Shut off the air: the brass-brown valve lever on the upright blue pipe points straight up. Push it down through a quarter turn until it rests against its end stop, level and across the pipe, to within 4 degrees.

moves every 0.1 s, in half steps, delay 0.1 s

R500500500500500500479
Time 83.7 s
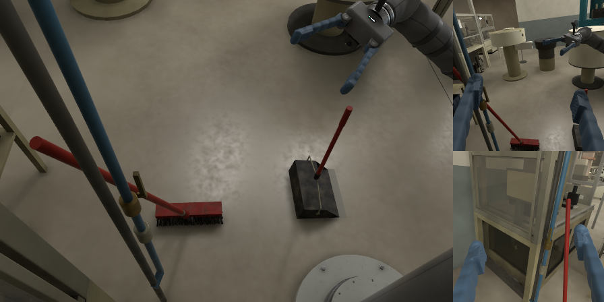C556 R546614378426507433434473570124e666649402 L543599248479507598594528518124e624644184

R488504497500500498500
R469510492500502494460
R437520486503504488468
R407528479505506482473
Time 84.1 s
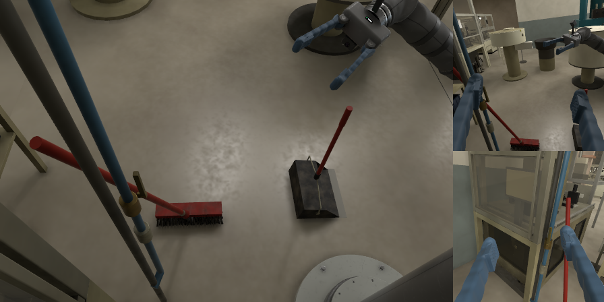C556 R544615377426508433434474570083e664649402 L543599248479507598594528518124e624644184

R386536474506508478500e399496539
R376540471506508474474e385496534
R372544469506508474500e378494525
R370544467508510474474e374492519
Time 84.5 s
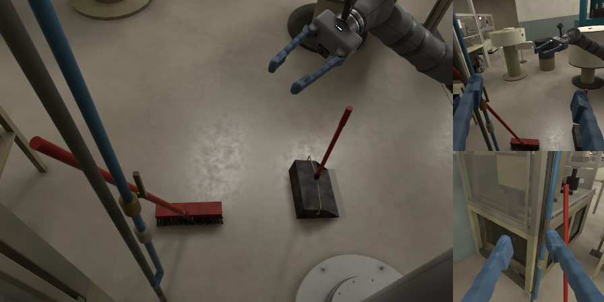C556 R527621373426518436433480572041e651648407 L543599249479507598594528518124e624644184

R370546467508510474500e373490509
R370546465508510474475e372488501
R372548463508510474500e370484491
R372550463508510474500e371482483
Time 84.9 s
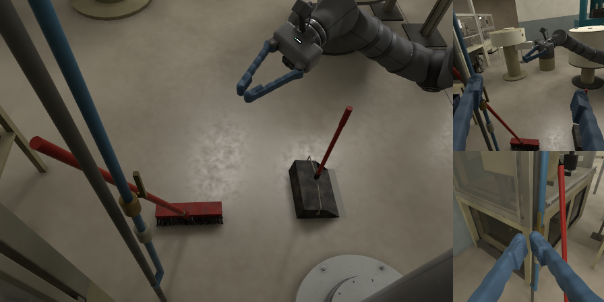C556 R507628368426530440434486574000e632647409 L543599249479507598594528518124e624644184

R374552461508510472500e371478475
R375554459508510472500
R377556455508510472500
R381560451508510474500
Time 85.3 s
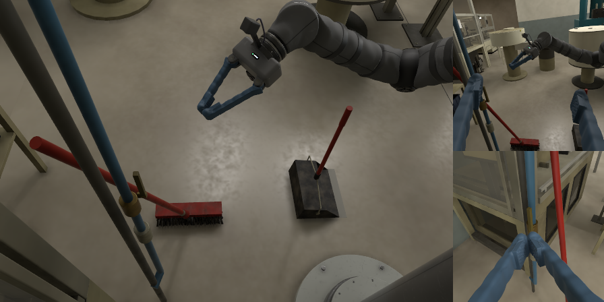C556 R488636362429542444436493576000e612644406 L543599249479507598594528518124e624644184

R391560452506508476500
R403556455506508478500
R423550460505508482500
R440542466505506484500
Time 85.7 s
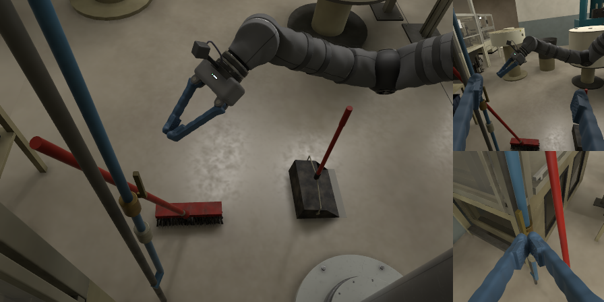C556 R471645355433553448438498578000e595639400 L543599249479507598594528518124e624644184

R462530475
hold
hold
hold
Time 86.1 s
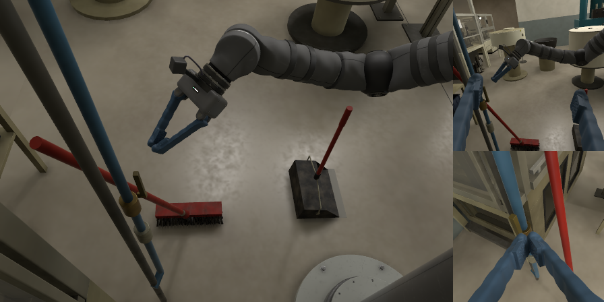C556 R465649351435557450440500580000e587636395 L543599248479507598594528518124e624644184

hold
R498502498
R486512493e491502481
R475524486500502500500
R464534477
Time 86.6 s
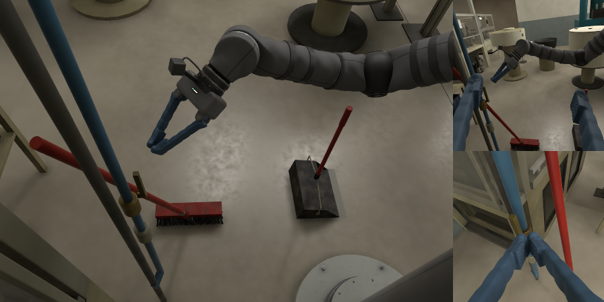C556 R465649351435557450440500580000e587636394 L543599248479507598594528518124e624644184

R460538471
R465534463
R473526458
R483514451
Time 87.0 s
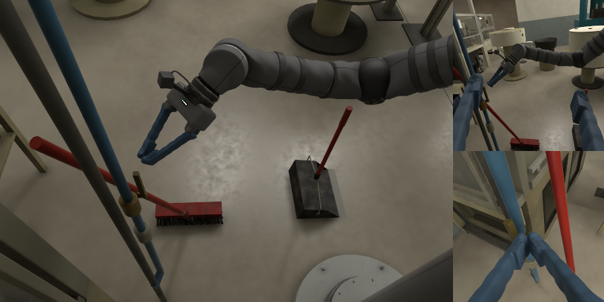C556 R459655347434557451440500580000e583636388 L543599249479507598594528518124e624644184

R494504443e489496485
R498502438
R501504428
R499512424e490500475
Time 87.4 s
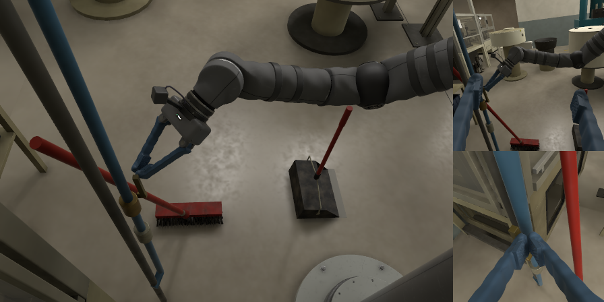C556 R457656340434557451441500580000e581636385 L543599249479507598594528518124e624644184

R495518423e488496477
R493524431
R490530439
R490536447500500500500
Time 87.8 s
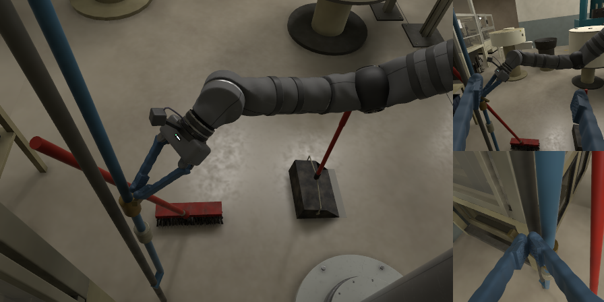C556 R457659329434558451440500580000e580636381 L544599248479507598594528518124e625644184

R487540451
R491544459
R496546470
R499544482
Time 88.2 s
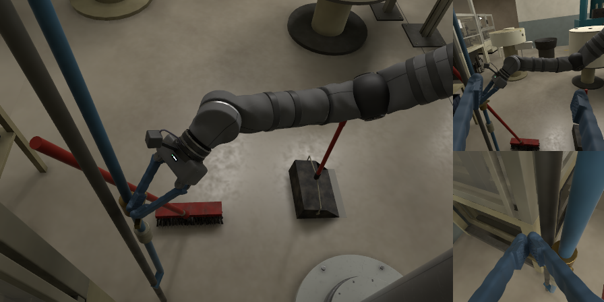C556 R456664321434558451440500580000e578636376 L544599248479507598594528518124e625644184

R501538488
R501530492
R500522496
R500516498
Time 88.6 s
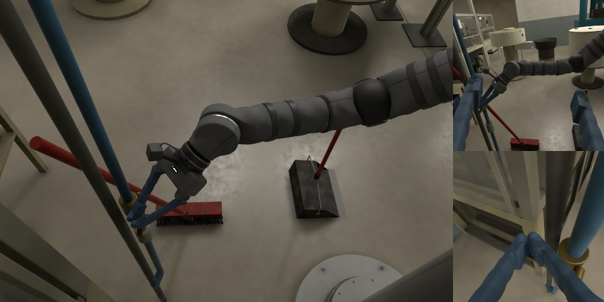C556 R456670319434557451440500580000e579637374 L543599249479507598594528518124e624644184

hold
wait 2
R514504503
R528490508
R551474518
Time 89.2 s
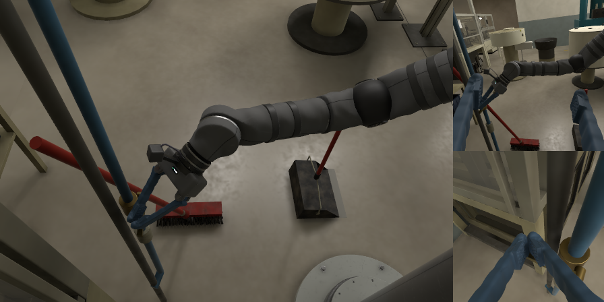C556 R456670319434557451440499580000e579637374 L543599248479507598594528518124e625644184

R570456531500500500540
R587442544500500502540e565530571
R600440553498500500540
R600446555498500500540
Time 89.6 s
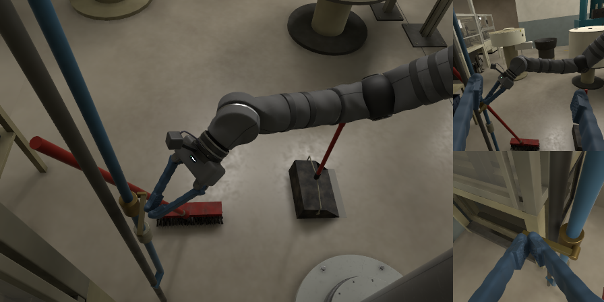C556 R466663323434558452441499580003e585641381 L543599248479507598594528518124e625644184

R593454553500498500540
R575464541500498500540
R556474532500498500540
R535484521500498500540
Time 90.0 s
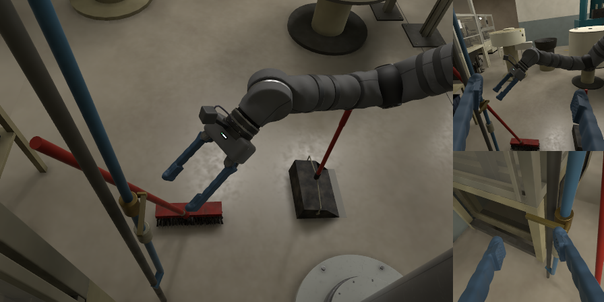C556 R480657331434557452441499581082e596644392 L543599248479507598594528518124e625644184

R519492511500498498532
R508496505
hold
R500500500500500500500
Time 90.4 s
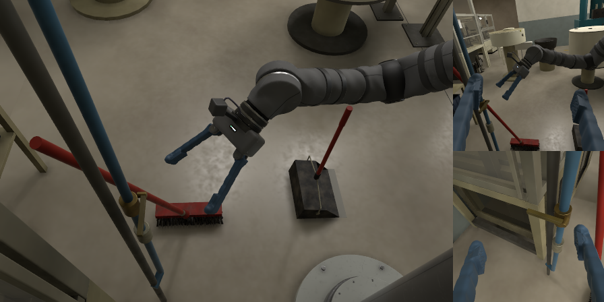C556 R483655333435558451440500580124e599644396 L543599248479507598594528518124e625644184

R500500500
hold
hold
hold
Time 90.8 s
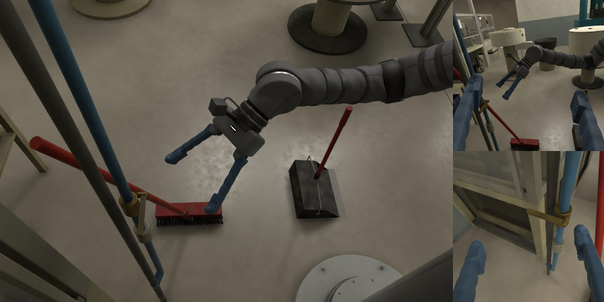C556 R483655333435558451440500580124e599643396 L543599248479507598594528518124e624644184

hold
hold
hold
hold
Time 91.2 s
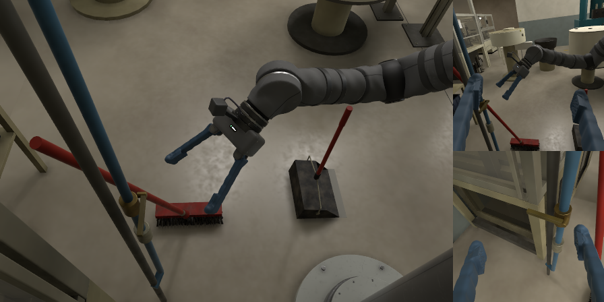C556 R483655333434558451440500580124e599644396 L543599248479507598594528518124e624644184

done
